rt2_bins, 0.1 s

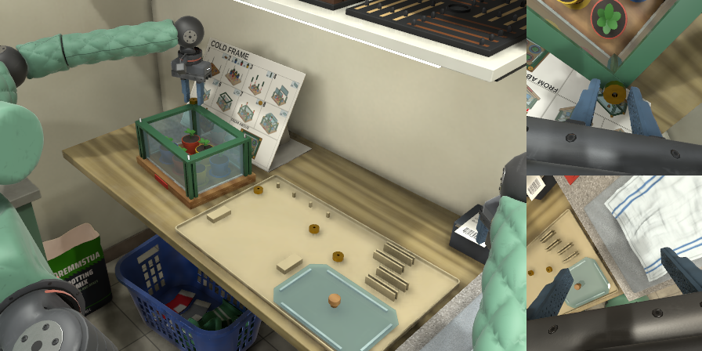R 679 -558 308, 31 14 -94, -27 -94 -23, 110. L 803 515 159, 0 0 -100, -42 91 0, 36. Base. Camera -43 -835 920, 53 64 -55, 77 -64 0

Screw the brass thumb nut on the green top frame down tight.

0 128 128 128 128 128 128 0 128 128 128 128 128 169 172 128 128 128
